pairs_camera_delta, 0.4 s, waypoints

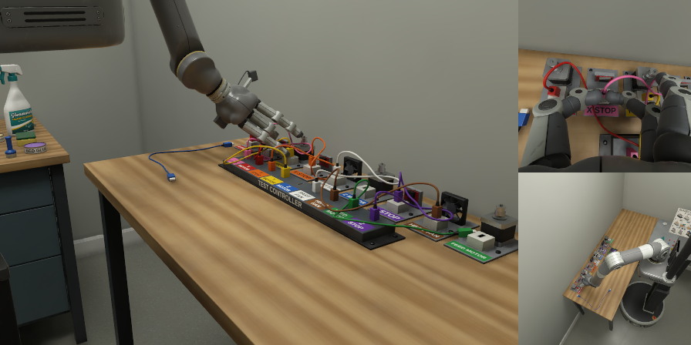R 26 -93 1311, 65 56 51, 51 17 -84, 4, tips 0 -16 159, 30 94 176, 0 11 161, -30 95 176. Base. Camera 378, -1 -95 -31

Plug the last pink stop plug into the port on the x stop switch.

position x=+0 y=+2 z=+0 grip=-4 thumb thumb_x=+0 thumb_y=+14 thumb_z=-8 index index_x=+0 index_y=+1 index_z=+0 middle middle_x=+0 middle_y=-21 middle_z=-13 ring ring_x=+0 ring_y=-1 ring_z=+0
